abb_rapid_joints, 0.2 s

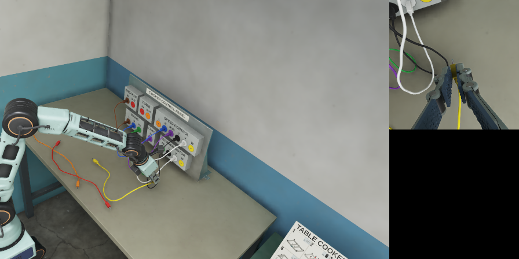R joints 15 12 -13 104 25 38 -42, 565 -195 103, 51 -1 -86, -2 -100 1, 10. Torso joints 150. Base. Camera -175 -845 1072, 68 47 -57, 66 -72 20
MoveAbsJ [14.6,12.5,-13.0,104.2,25.1,38.2,-42.2], vmax, fine, tool0;
g_MoveTo 10.2;
Set_torso [150.2];
Set_base [0.0,0.0,0.0];

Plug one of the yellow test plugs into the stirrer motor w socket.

MoveAbsJ [17.7,17.1,-8.6,101.8,35.3,31.1,-51.0], vmax, fine, tool0;
g_MoveTo 0.4;
Set_base [0.1,0.0,0.0];
